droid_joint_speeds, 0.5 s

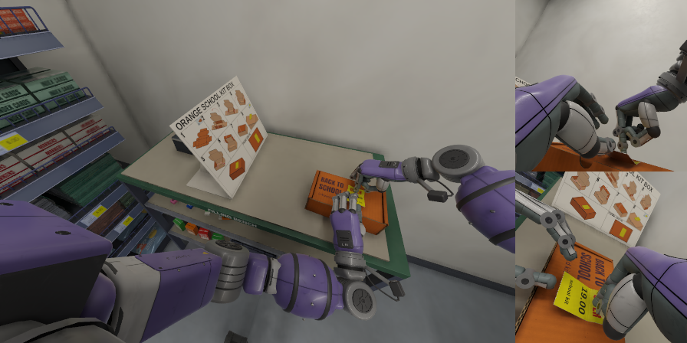R joints 72 43 -56 78 98 -61 -51, 544 -150 965, 5 14 -99, 34 93 15, 0, tips 21 44 80, 17 46 124, 6 43 75, -10 40 66. L joints 47 -6 -87 70 -79 -96 139, 466 -133 991, 97 -19 -16, -24 -58 -78, 23, tips 17 -27 125, 21 -64 126, 4 -65 125, -12 -65 121. Torso joints 498. Base. Head 20 46. Camera 121 28 1392, 65 24 -72, 34 -94 0

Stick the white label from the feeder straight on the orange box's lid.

[0.00, 0.00, 0.00, 0.00, 0.00, 0.00, 0.00, 1.00, 0.000, 0.000, 0.000, 0.000, 0.004, 0.000, 0.000, 0.000, 0.000, 0.000, 0.000, 0.000, 0.07, 0.52, -0.08, 0.95, 0.19, 0.16, -0.63, 0.79, 0.000, 0.000, 0.000, 0.000, 0.000, 0.000, 0.000, 0.000, 0.000, 0.000, 0.000, 0.000, 0.000, 0.000, 0.000, 0.000, 0.00, 0.00]
